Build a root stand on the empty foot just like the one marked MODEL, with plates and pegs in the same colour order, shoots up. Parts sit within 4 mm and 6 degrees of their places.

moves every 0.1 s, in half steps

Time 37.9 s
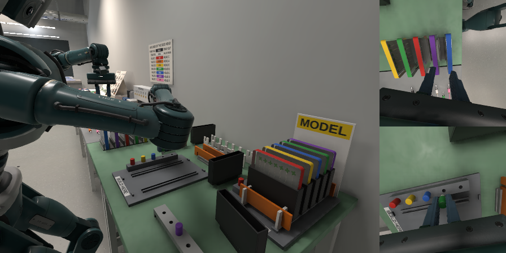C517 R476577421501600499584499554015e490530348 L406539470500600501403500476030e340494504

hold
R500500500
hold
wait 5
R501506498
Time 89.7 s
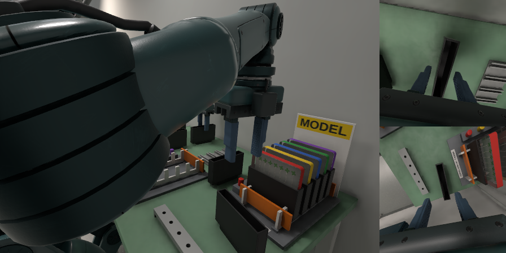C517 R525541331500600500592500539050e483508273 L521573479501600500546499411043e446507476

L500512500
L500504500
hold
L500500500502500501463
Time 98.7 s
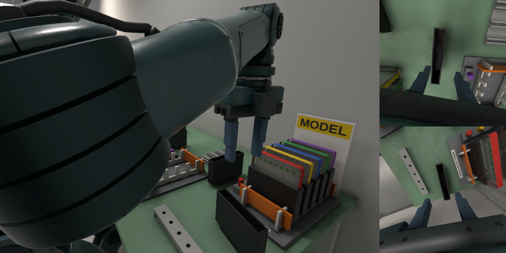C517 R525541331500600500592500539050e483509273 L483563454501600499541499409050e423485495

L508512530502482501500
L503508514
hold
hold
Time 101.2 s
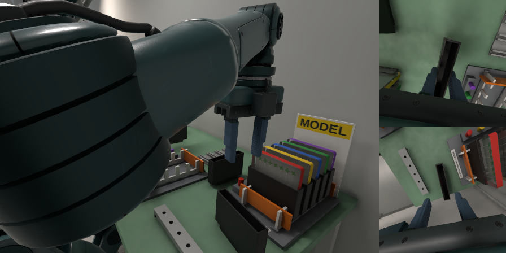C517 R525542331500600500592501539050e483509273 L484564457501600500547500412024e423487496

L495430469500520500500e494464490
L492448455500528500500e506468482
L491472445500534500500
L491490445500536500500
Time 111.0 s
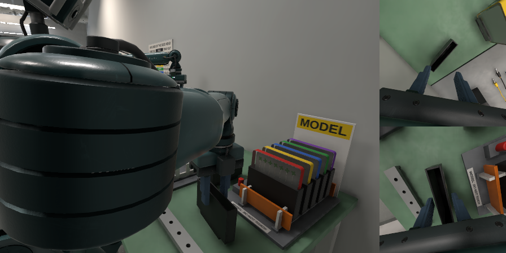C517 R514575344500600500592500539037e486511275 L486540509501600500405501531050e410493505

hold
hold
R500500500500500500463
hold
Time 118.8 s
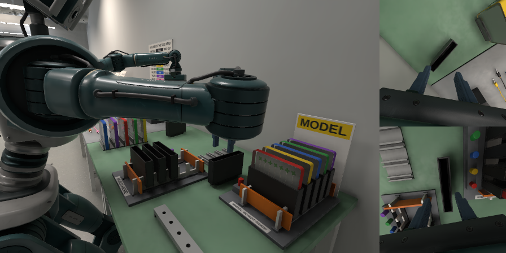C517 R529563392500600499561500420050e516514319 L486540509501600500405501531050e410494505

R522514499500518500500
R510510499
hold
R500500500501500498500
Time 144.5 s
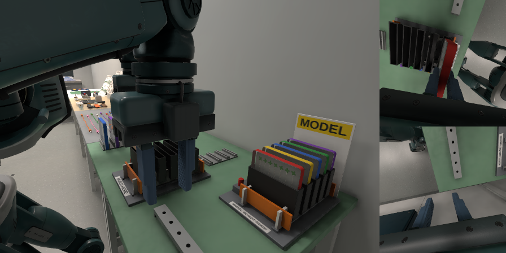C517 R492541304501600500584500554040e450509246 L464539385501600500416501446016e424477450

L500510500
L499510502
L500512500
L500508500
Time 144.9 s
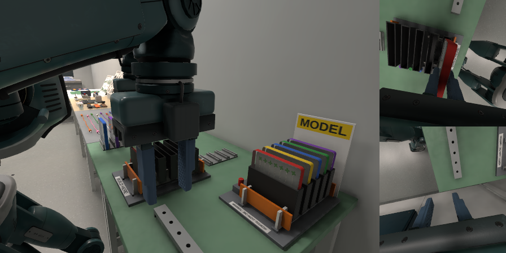C517 R492541304501600500584500554040e450509246 L464541385501600500416500446016e425478450

hold
hold
L500516500
L500536500
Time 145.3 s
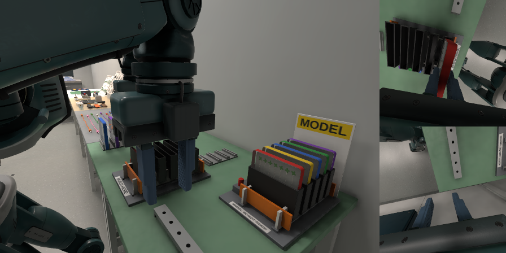C517 R492541304501600500584500554040e450509246 L464543385501600500416501446016e425478450

L500548500
L500554500
L500552500
L500546500
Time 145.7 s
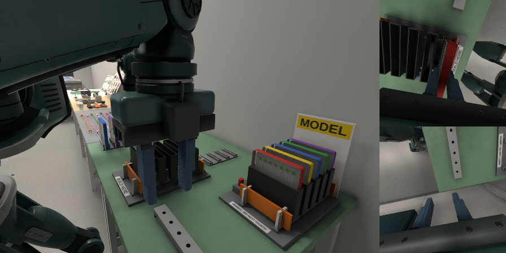C517 R492541304501600500584500554040e450509246 L464554385500600500415500447016e428484450

L500534500
L500522500500500500514
L500510500500500500511
hold
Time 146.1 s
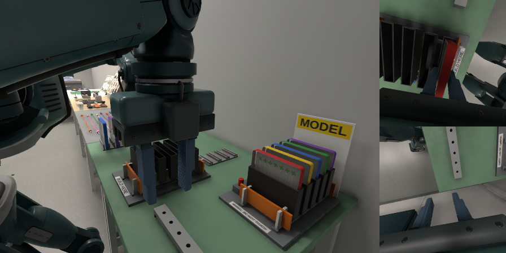C517 R492541304501600500584499554040e450509246 L464560385501600500416500446026e429486450

hold
L500494500
L500478500
L502458501
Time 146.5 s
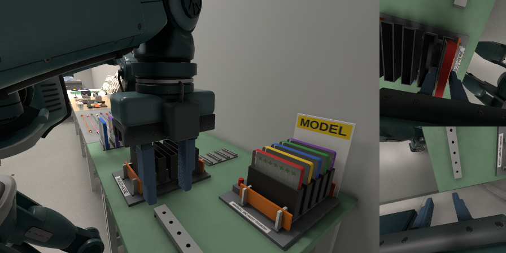C517 R492541304501600500584500554040e450509246 L464558385500600500416500447027e428485450

L502446501
L499446506
L490464536
L482486569
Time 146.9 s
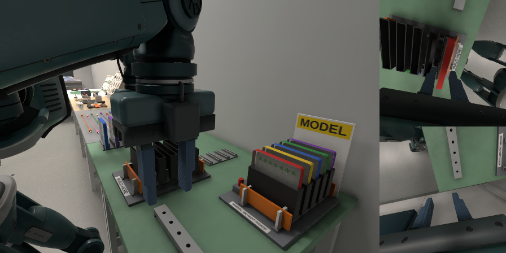C517 R492542304501600500584499554040e450509246 L463547388501600500416501446027e425481453

L478500592e449496570
L477504601500500500508
L476504602
L476506602
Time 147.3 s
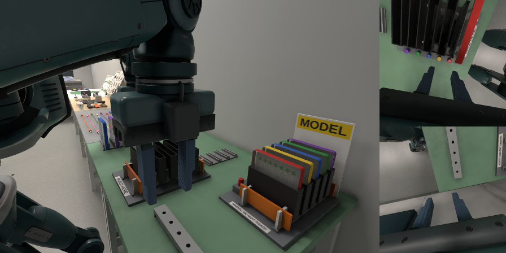C517 R492541304501600500584499554040e450509246 L459548410501600500416501446035e412482469

L476506602
L476506602
L475506604e425512548
L476506602
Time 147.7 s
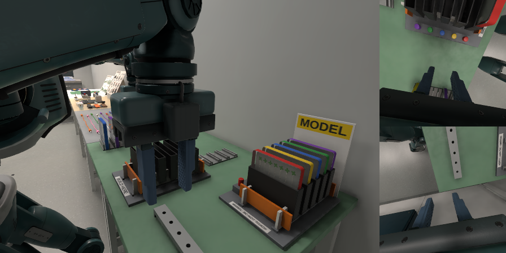C517 R492541304501600500584500554040e450509246 L453549433501600500416501446035e396485482

L476506602
L476506602
L476506602500502500500
L476506602
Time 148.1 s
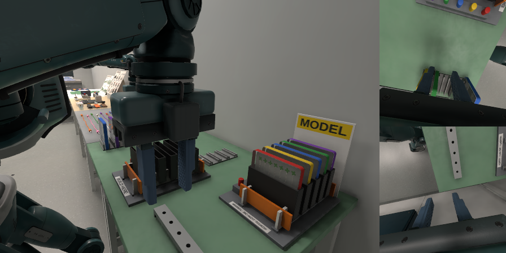C517 R492541304501600500584499554040e450510246 L448550455501600500415501447035e380490489

L476506602e445516514
L476506602e450512510
L478506599e458514508
L478508592e466514506
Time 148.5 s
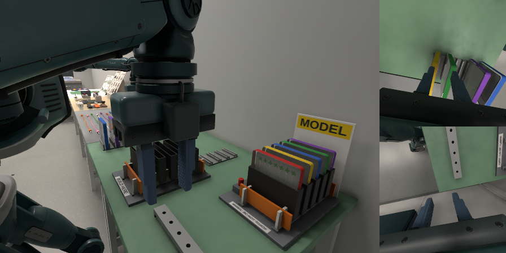C517 R492541304501600500584499554040e450509246 L443551478501600500415501447035e369494492

L483512571
L490514548
L496510523
hold
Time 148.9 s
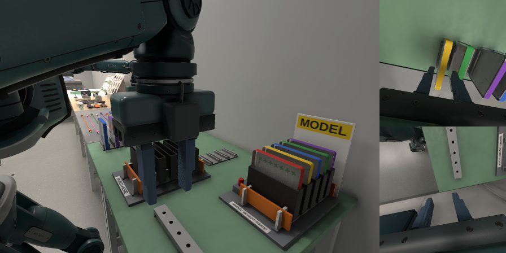C517 R492541304501600500584500554040e450509246 L441554489501600500415501447035e365496492

hold
hold
hold
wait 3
L501522498
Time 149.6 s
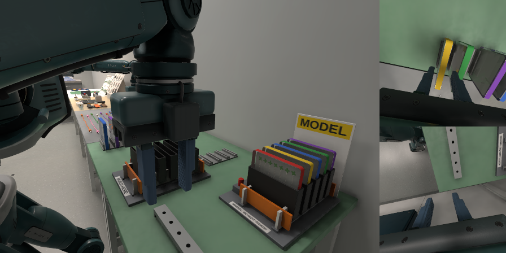C517 R492541304501600500584500554040e450509246 L441554489501600500415501447035e365496492

L503544499
L500550500
L500544500500500500494
L500530500
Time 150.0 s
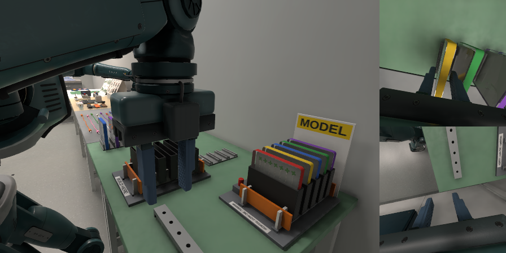C517 R492541304501600500584500554040e450509246 L441565489501600500415501447029e366499493

L500514500
L500504500500500500500
L500500500
L500500500500500500471
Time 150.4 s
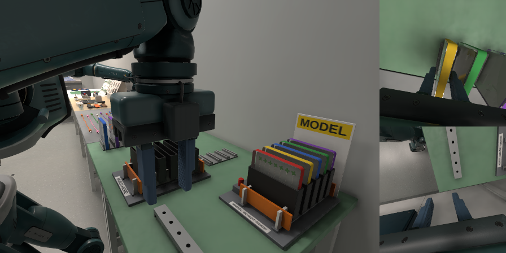C517 R492541304501600500584500554040e450509246 L441566489501600500415501447025e366500493

hold
hold
hold
L500496500
L500480500
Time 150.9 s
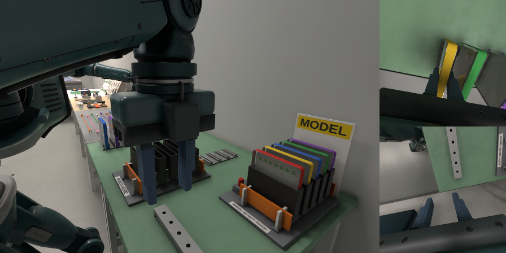C517 R492541304501600500584500554040e450509246 L441565489501600500415501447016e366500493

L500460500
L500450500
L502450497
L516456477e519478495
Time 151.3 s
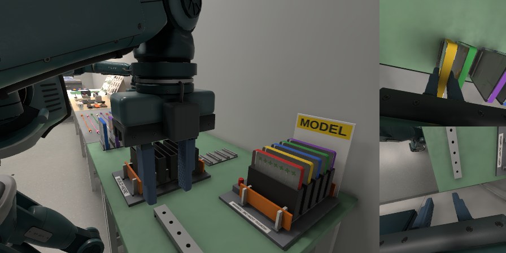C517 R492541304501600500584500554040e450509246 L441556489501600500415501447016e365497493

L531466451e537472492
L544472433
L552472421
L552472417
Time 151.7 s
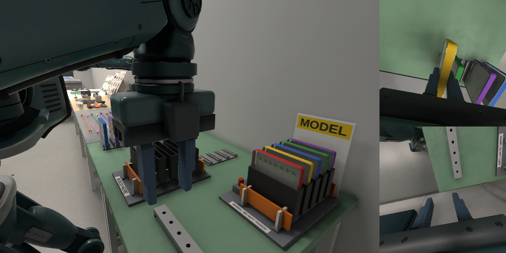C517 R492541304501600500584500554040e450510246 L450549475501600500415501447016e376492490

L552474417500498500500
L550474416
L547474414e565472469
L542474411e563470465
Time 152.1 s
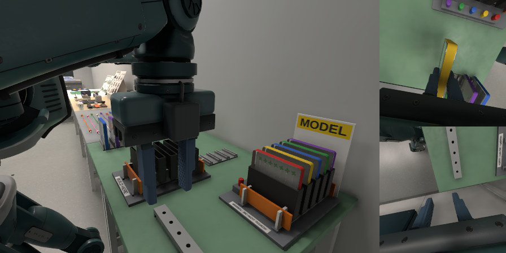C517 R492541304501600500584500554040e450510246 L461543456500600500416500446016e391487485

L535476409e559474463
L530476406
L527476404
L522476404
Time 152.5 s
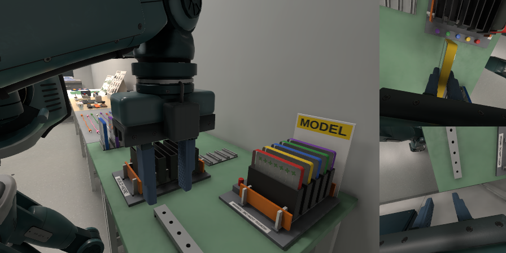C517 R492541304501600500584500554040e450509246 L468538436500600500416500446016e403481476

L518476404
L513478403
L510478401500500500500
L508480400e542476437
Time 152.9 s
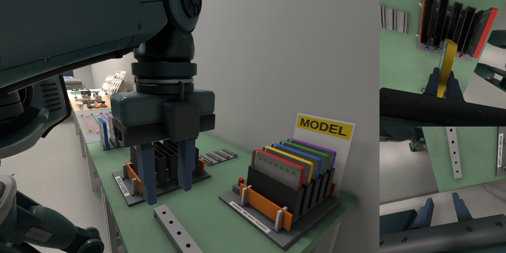C517 R492541304501600500584500554040e450509246 L471533414500600500416500446016e414477464

L509484403e539478435
L509498410
L509514419
L505528445
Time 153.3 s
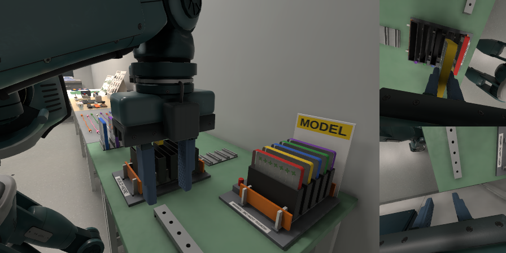C517 R492541304501600500584500554040e450510246 L472533394500600500416500446016e423475451

L502534473
L500524493
hold
hold
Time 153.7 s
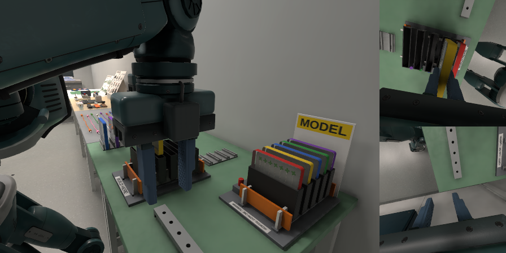C517 R492541304501600500584500554040e450510246 L472538390500600500416500446016e425477449

hold
L502504501
L501510503
L499512502
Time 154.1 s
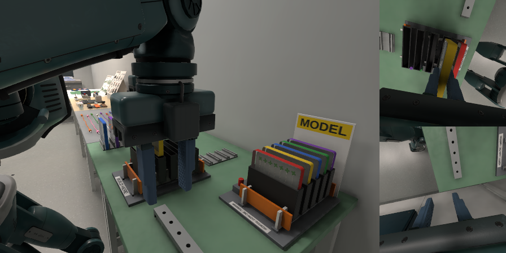C517 R492541304501600500584500554040e450510246 L472539391500600500416500446016e425477449

L500508500
L500510500
L500512500
hold
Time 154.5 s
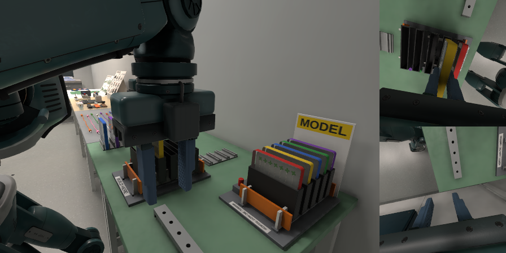C517 R492541304501600500584500554040e450510246 L473541391500600500416500446016e425478449

hold
hold
L500516500
L500536500
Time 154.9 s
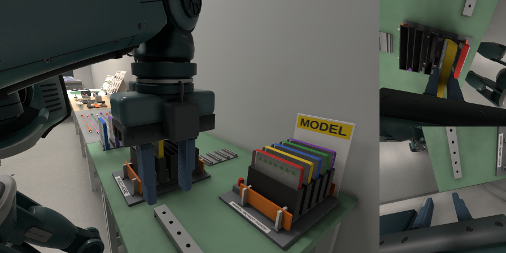C517 R492541304501600500584500554040e450510246 L473544391500600500416500446016e426479450

L500550500
L500554500
L500552500
L500546500
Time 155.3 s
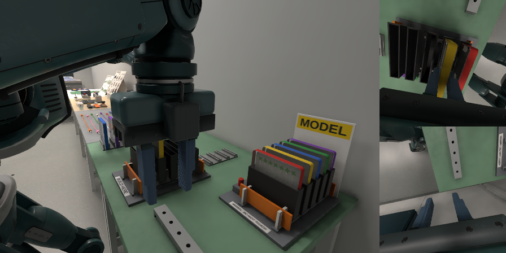C517 R492541304501600500584500554040e450510246 L473555391500600500416500446016e428484450

L500534500
L500522500500500500514
L500510500500500500511
hold
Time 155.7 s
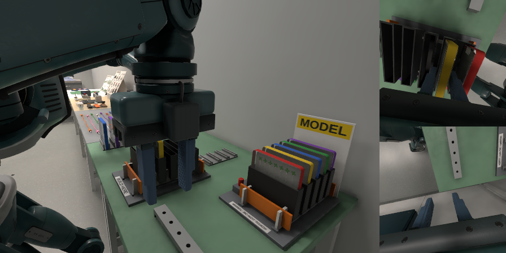C517 R492541304501600500584500554040e450510246 L473559391500600500416500447027e429487450

hold
L500496500
L500480500
L500460500
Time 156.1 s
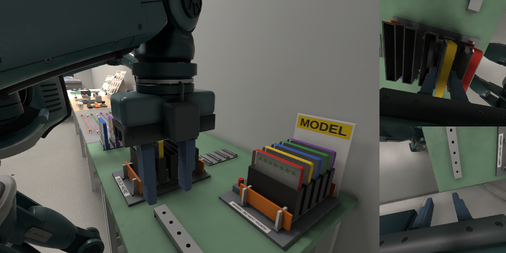C517 R492541304501600500584500554040e450510246 L473557391500600500416500446027e429486450

L500448500e489470498
L497448505e486468501
L478464524
L456482546
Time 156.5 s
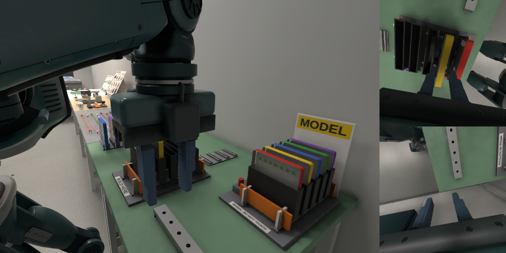C517 R492542304501600500584500554040e450510246 L469547394500600500416500447027e425480452

L439494564
L432502571500500500508
L431506573
L430506575
